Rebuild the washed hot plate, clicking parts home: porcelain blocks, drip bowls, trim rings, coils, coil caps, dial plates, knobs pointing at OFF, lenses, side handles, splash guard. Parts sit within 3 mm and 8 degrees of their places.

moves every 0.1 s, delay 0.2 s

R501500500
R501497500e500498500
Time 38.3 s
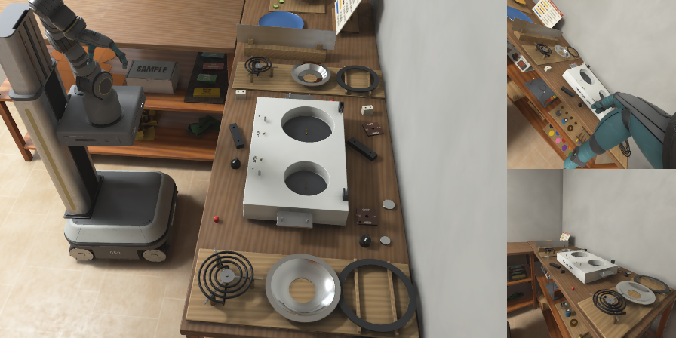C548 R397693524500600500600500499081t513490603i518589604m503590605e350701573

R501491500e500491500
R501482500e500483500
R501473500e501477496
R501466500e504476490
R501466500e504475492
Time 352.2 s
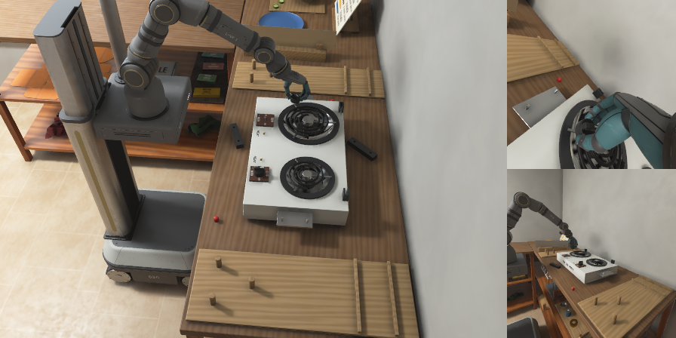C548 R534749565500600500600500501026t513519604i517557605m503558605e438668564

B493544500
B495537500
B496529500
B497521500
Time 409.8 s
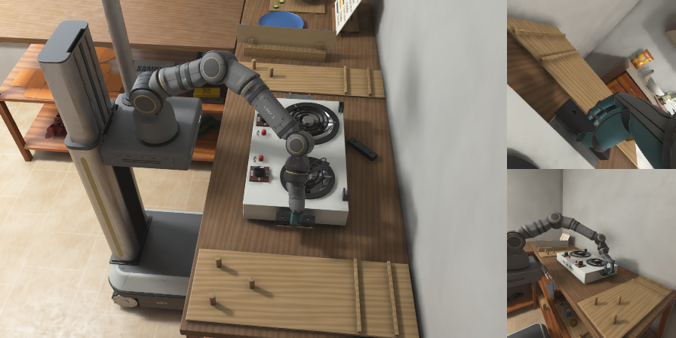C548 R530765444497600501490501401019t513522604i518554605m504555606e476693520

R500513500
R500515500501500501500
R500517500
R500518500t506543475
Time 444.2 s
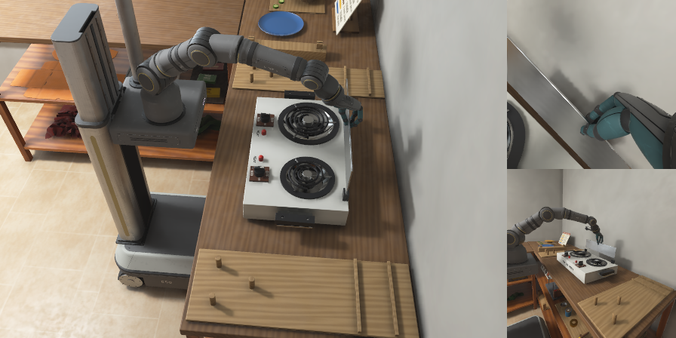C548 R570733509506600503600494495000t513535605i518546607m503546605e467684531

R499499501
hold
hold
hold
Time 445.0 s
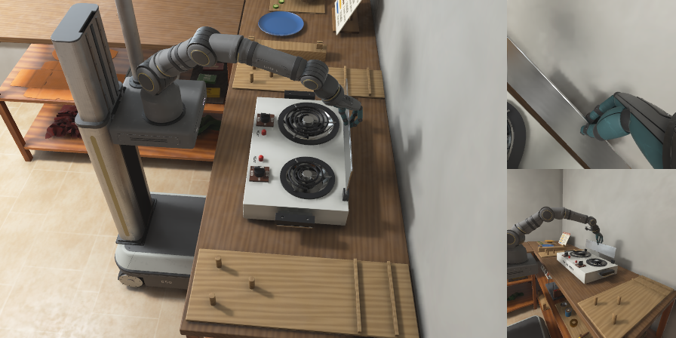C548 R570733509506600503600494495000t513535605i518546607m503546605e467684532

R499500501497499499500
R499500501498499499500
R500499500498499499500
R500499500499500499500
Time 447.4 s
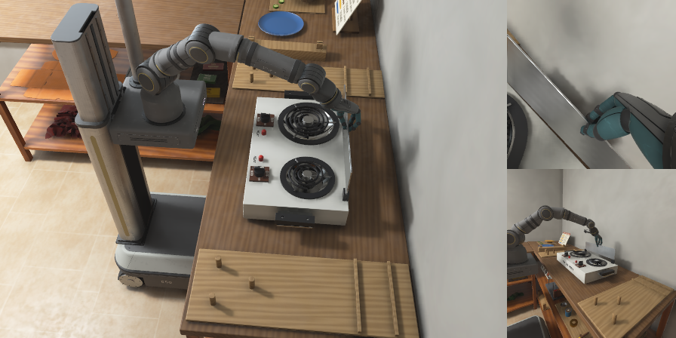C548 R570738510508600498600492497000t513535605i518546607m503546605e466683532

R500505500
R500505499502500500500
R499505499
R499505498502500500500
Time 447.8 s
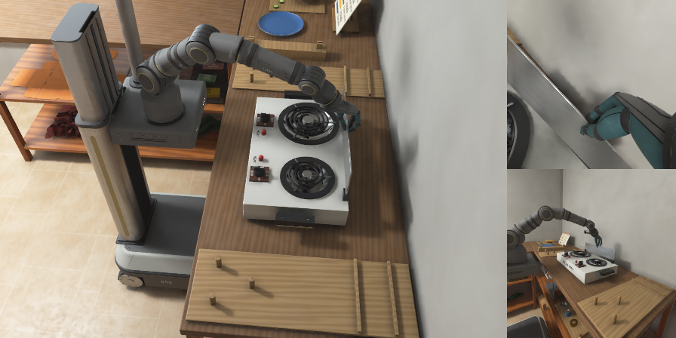C548 R570740510508600499600492497000t513535605i518546607m503546605e466683532

R499505498
R500506498
R500506498501500500500
R500506499
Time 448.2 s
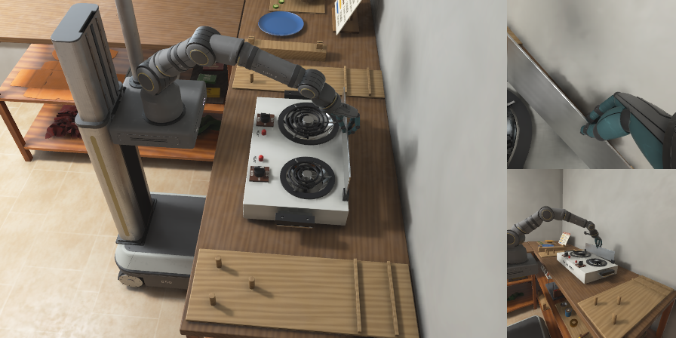C548 R569742510508600501600492497000t513535605i518546607m503546605e466684531

R500505499
hold
hold
hold
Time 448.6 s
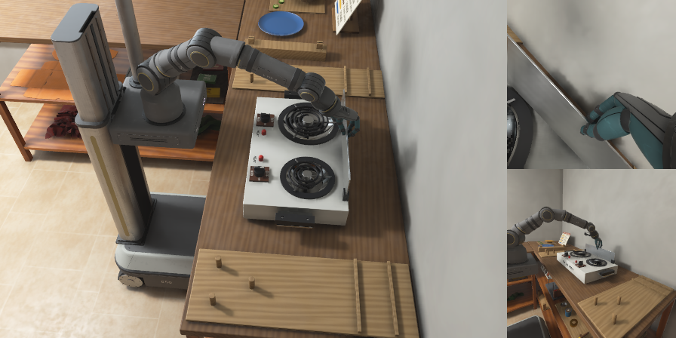C548 R570744509508600502600492497000t513535605i518546607m503546605e467685530

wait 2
R499500500t501509497i499495498m500497498
Rt500499500i500499500m500499500
Ri500501500m500501500
Rt500498500i500501500m500502500
Rt500499500i500502500m500503500
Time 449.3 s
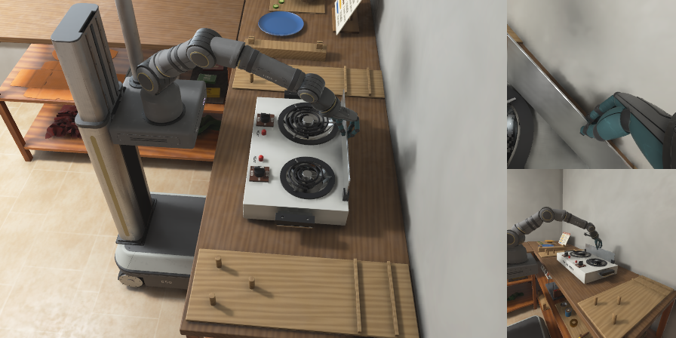C548 R569744509508600501600492497002t513533605i518548607m503547605e466685530

Rt500498500i500504500m500503500
Rt500492499i500514499m500508500
Rt500485498i500519497m500513500
Rt500484499i500520498m500515500
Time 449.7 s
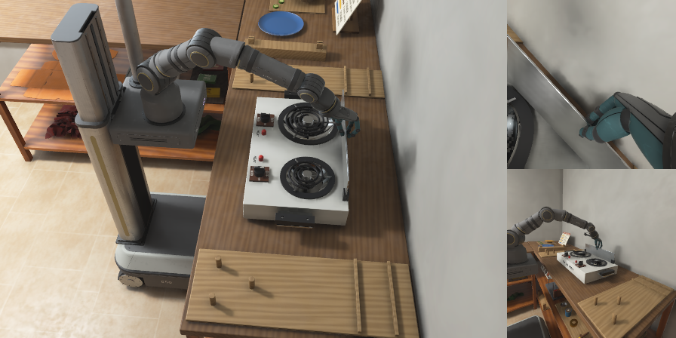C548 R569745509508600502600492497008t513530605i518549607m503551605e466685530

Rt500489500i500509499m501509500
Rt500495500i500502500m501503500
hold
R500494499i500498500
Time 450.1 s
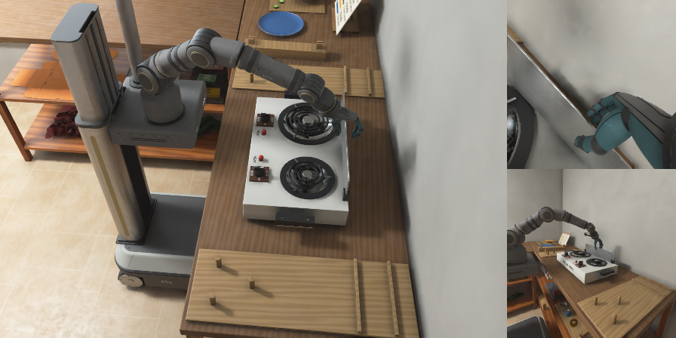C548 R569745509508600502600492497037t513515604i518565605m503564605e466685530

R500485499
R499474500
R496466500
R485464501
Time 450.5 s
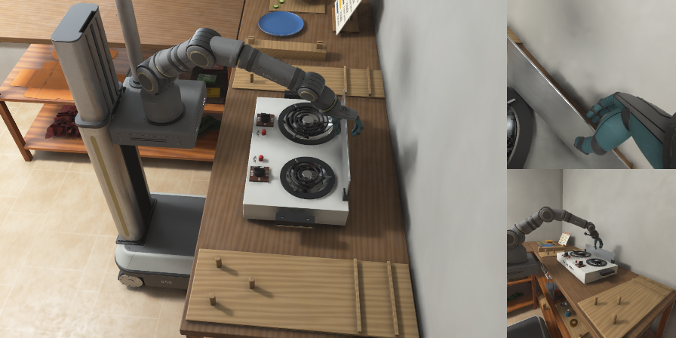C548 R569741509508600502600492497036t513515604i518563605m504563605e466684531

R471464502e470472503
R456468503
R445471504
R440475505
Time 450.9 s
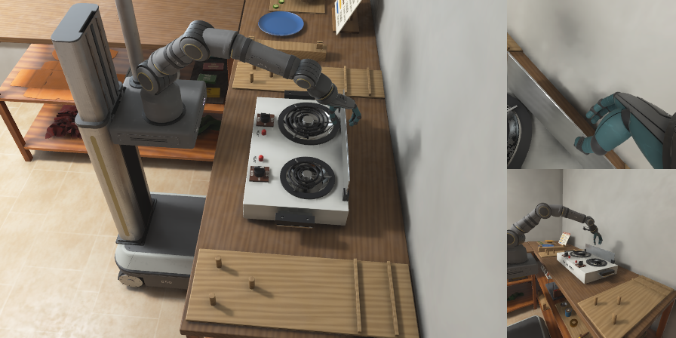C548 R562730510508600502600492497036t513515604i518563605m504563605e459677532

R439478505
R446481504
R457485503
R471490502
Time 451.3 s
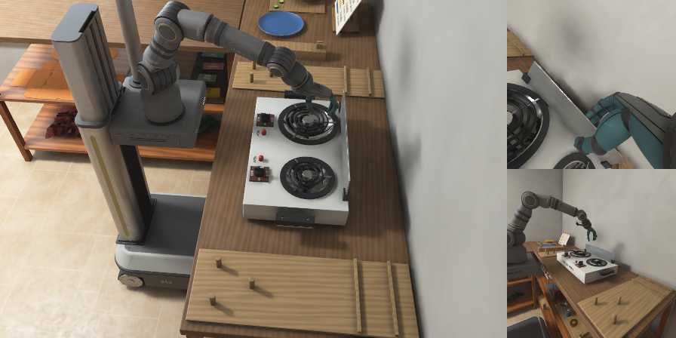C548 R546724511508600501600492497036t513515604i518563605m504563605e446668536

hold
hold
R498499500501500500500
hold
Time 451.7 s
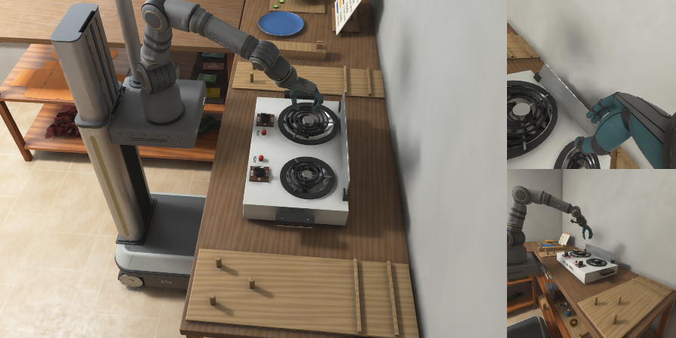C548 R537720512508600501600492497036t513515604i518563605m504563605e437663542

hold
hold
hold
hold
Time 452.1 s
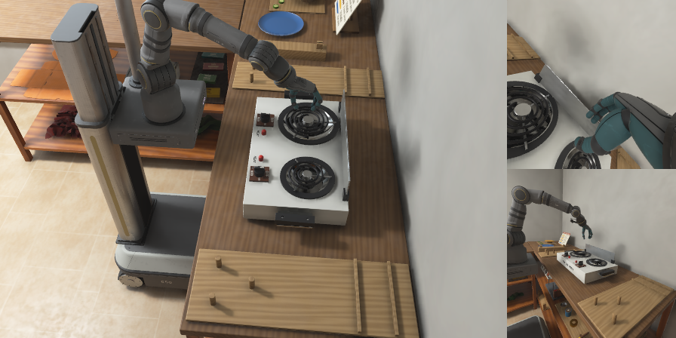C548 R537720512508600502600492497036t513515604i518563605m504563605e437663542

hold
R501500499
hold
hold
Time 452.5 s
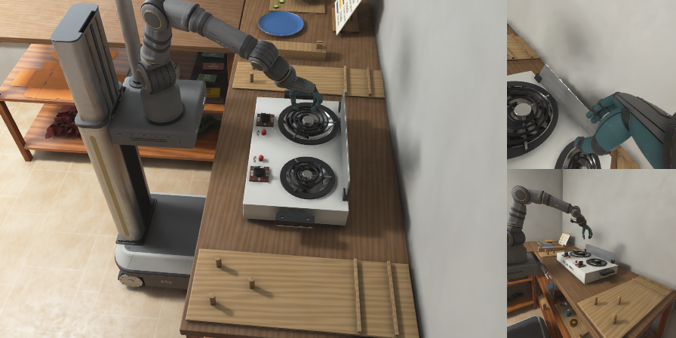C548 R537720512508600502600492497036t513515604i518563605m504563605e437663542

hold
hold
hold
hold
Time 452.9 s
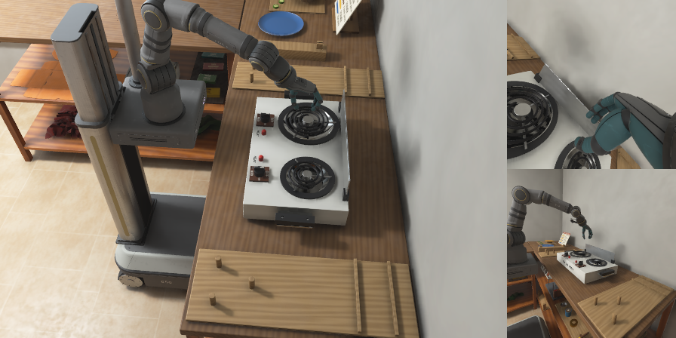C548 R537720512508600502600492497036t513515604i518563605m504563605e437663542

hold
hold
hold
hold
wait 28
done
